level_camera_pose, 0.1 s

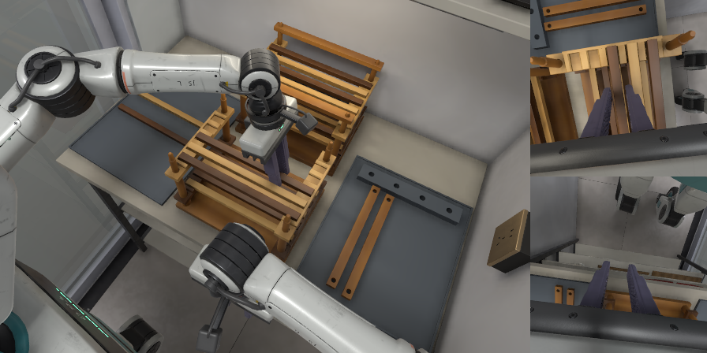R -19 660 133, 0 100 0, -88 0 48, 31. L 55 658 395, 18 98 -10, -50 0 -87, 25. Base. Camera 846, 3 86 51, 100 -4 0
R495665283500600500412500548031 L514665349518598490450500413025 B500500500

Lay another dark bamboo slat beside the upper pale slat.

L514665349518598490450500413030
